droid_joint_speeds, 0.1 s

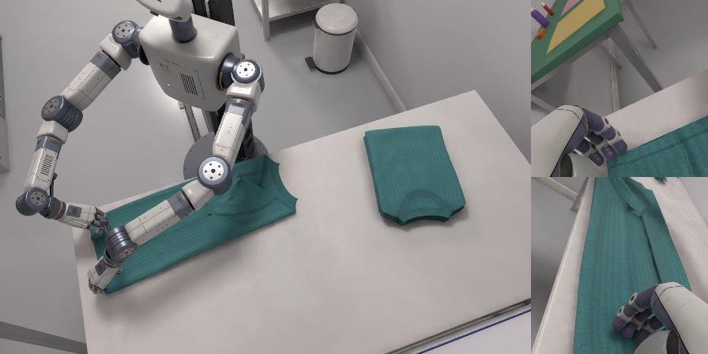R joints 76 18 -70 46 107 -90 -87, 632 -98 38, 0 1 -100, -40 92 1, 42, tips 15 19 124, 21 75 125, 4 75 125, -13 76 122, -28 78 110. L joints 82 12 -85 44 82 -49 1, 768 55 37, 1 0 -100, -85 52 -1, 42, tips 15 -18 124, 21 -75 125, 4 -75 125, -13 -76 121, -27 -78 109. Torso joints 597. Base. Camera 843 683 1333, -41 -22 -89, -42 91 -4

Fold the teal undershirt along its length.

[-0.03, -0.01, 0.00, -0.02, -0.01, 0.02, -0.03, 0.57, 0.000, 0.000, 0.000, 0.000, 0.000, 0.000, 0.000, 0.000, 0.000, 0.000, 0.000, 0.000, 0.000, 0.000, 0.000, -0.03, -0.02, 0.00, -0.03, -0.01, 0.03, -0.01, 0.57, 0.000, 0.000, 0.000, 0.000, 0.000, 0.000, 0.000, 0.000, 0.000, 0.000, 0.000, 0.000, 0.000, 0.000, 0.000, 0.000, 0.000, 0.000, 0.00]
